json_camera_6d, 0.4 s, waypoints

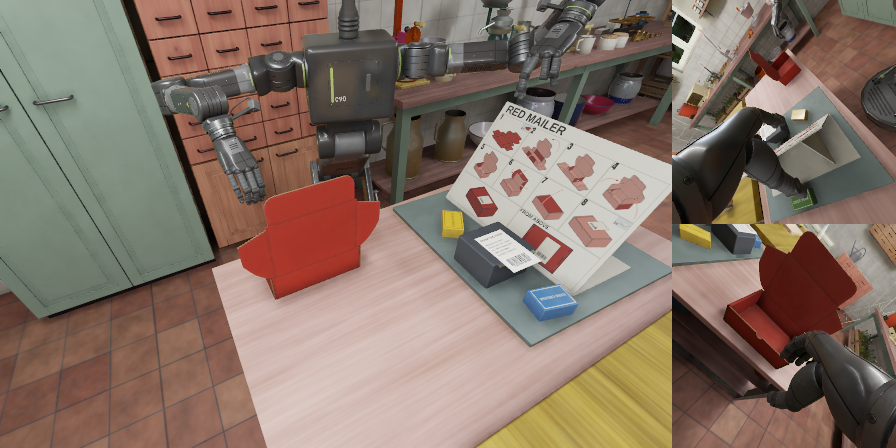R -209 -82 849, 4 78 62, 61 47 -63, 57, tips 15 10 125, 21 83 126, 4 83 125, -12 84 121, -27 85 109. L 497 -338 845, 13 83 54, 89 -34 31, 96, tips 15 12 123, 23 -102 125, 6 -106 125, -10 -40 66, -21 -39 60. Base. Camera 1430, -4 -78 -62
{"right": {"position": [-0.209, -0.082, 0.849], "rotation": [0.791, -0.408, 0.457, 0.611, 0.474, -0.634], "gripper": 0.057, "thumb": [0.015, 0.010, 0.125], "index": [0.021, 0.083, 0.126], "middle": [0.004, 0.083, 0.125], "ring": [-0.012, 0.084, 0.121], "little": [-0.027, 0.085, 0.109]}, "left": {"position": [0.497, -0.338, 0.845], "rotation": [-0.439, -0.442, 0.782, 0.889, -0.336, 0.310], "gripper": 0.096, "thumb": [0.015, 0.012, 0.123], "index": [0.023, -0.102, 0.125], "middle": [0.006, -0.106, 0.125], "ring": [-0.010, -0.040, 0.066], "little": [-0.021, -0.039, 0.060]}, "base": [0.000, 0.000, 0.000]}

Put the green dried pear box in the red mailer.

{"right": {"position": [-0.210, -0.081, 0.849], "rotation": [0.790, -0.410, 0.455, 0.611, 0.474, -0.634], "gripper": 0.057, "thumb": [0.015, 0.010, 0.125], "index": [0.021, 0.083, 0.126], "middle": [0.004, 0.083, 0.125], "ring": [-0.012, 0.084, 0.121], "little": [-0.028, 0.084, 0.110]}, "left": {"position": [0.496, -0.338, 0.844], "rotation": [-0.439, -0.441, 0.783, 0.889, -0.337, 0.309], "gripper": 0.096, "thumb": [0.015, 0.012, 0.123], "index": [0.024, -0.106, 0.124], "middle": [0.006, -0.106, 0.125], "ring": [-0.010, -0.040, 0.066], "little": [-0.021, -0.039, 0.060]}, "base": [0.010, 0.066, -0.055]}
